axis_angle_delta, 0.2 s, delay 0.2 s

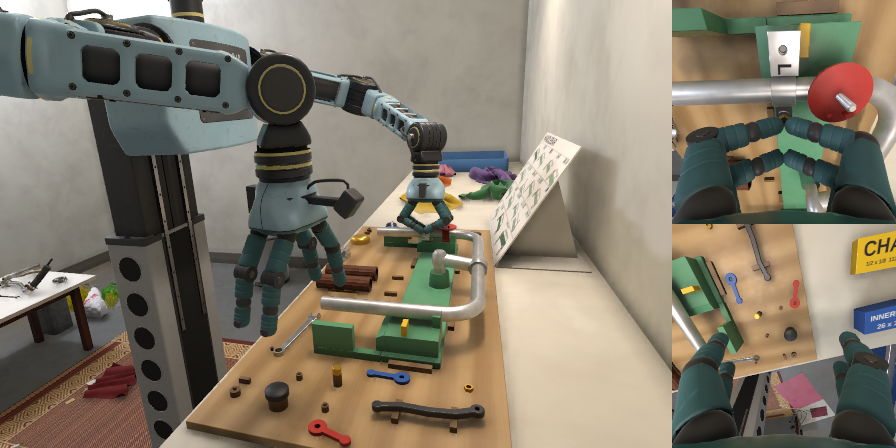R 397 -376 165, -1 0 -100, -26 -96 0, 112, tips 19 -66 131, 19 66 131, -19 66 131, -19 -66 131. L 488 150 74, -1 -12 -99, 100 -6 0, 0, tips 19 8 110, 19 -8 110, -19 -7 109, -19 7 109. Base. Camera 585 -776 364, -31 91 -26, 95 30 -6

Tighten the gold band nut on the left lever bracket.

right position: 0.0 0.0 0.0; rotation: 0.47 0.88 0.10 0.1; thumb: 0.0 0.0 0.0; index: 0.0 0.0 0.0; middle: 0.0 0.0 0.0; ring: 0.0 0.0 0.0
left position: -1.0 0.3 -0.1; rotation: 0.00 0.00 -1.00 31.0; gripper: 0.0; thumb: 0.0 -0.4 -0.4; index: 0.0 0.7 -0.5; middle: 0.0 0.5 -0.4; ring: 0.0 -0.5 -0.4
base: 0.0 0.0 0.0
